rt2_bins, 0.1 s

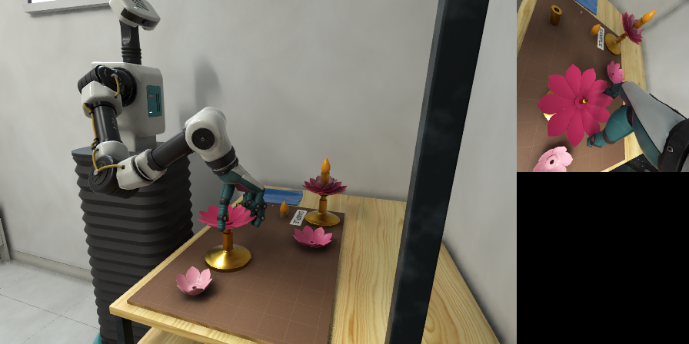R 516 -378 126, 5 -24 -97, 56 81 -17, 84, tips 15 -4 124, 24 97 125, 6 92 125, -10 43 56, -22 41 51. Base. Camera 696 -953 407, -23 94 -26, 97 24 1

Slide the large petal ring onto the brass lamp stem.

0 128 128 128 128 128 128 0 128 129 128 128 127 128 128 128 128 128 129 131 127 129 127 128 128 128
